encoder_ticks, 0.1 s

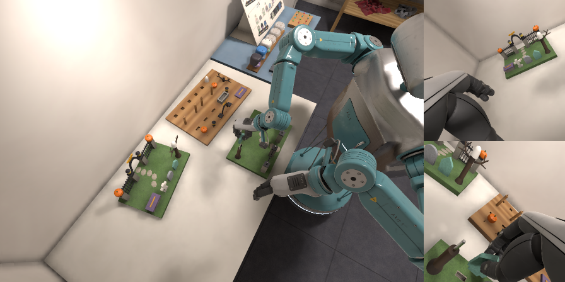R joints 120 3 -117 84 77 -83 118, 584 -36 113, 0 0 -100, 81 -59 0, 4, tips 15 35 124, 21 55 125, 4 55 125. L joints 136 55 -95 106 86 -83 51, 547 257 323, 0 0 -100, -100 0 0, 96, tips 15 12 123, 21 -106 124, 4 -106 125. Torso joints 207. Base. Camera 729 392 941, -2 -45 -89, -100 9 -2
3418,2078,721,3009,2922,1102,3396,4,15,35,124,21,55,125,4,55,125,3596,2668,964,3250,3023,1107,2634,96,15,12,123,21,-106,124,4,-106,125,207,0,0,2048

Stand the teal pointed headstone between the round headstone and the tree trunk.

3391,2066,708,3007,2901,1116,3421,0,16,46,120,20,47,122,4,51,123,3598,2669,966,3251,3025,1105,2634,96,15,12,123,21,-106,124,4,-106,125,206,0,0,2048
